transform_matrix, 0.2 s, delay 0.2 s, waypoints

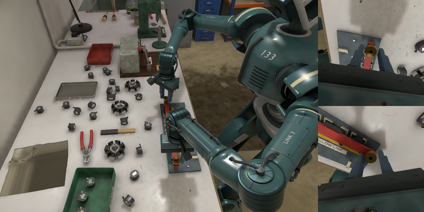R 405 -183 859, 1 -1 -100, 68 -73 1, 35. L 406 171 859, 0 1 -100, 100 -4 0, 35. Base. Camera 504 659 1568, -6 -74 -67, -100 8 -1
right matrix: 0.731 0.683 0.007 0.405 0.683 -0.730 -0.011 -0.183 -0.002 0.013 -1.000 0.859; gripper: 0.035
left matrix: 0.038 0.999 0.000 0.406 0.999 -0.038 0.007 0.171 0.007 -0.001 -1.000 0.859; gripper: 0.035
base: 0.000 0.000 0.000

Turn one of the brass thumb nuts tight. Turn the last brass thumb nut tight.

right matrix: -0.120 0.993 0.007 0.405 0.993 0.120 -0.007 -0.183 -0.008 0.006 -1.000 0.859
left matrix: -0.785 0.620 0.006 0.406 0.620 0.785 0.005 0.171 -0.001 0.008 -1.000 0.859
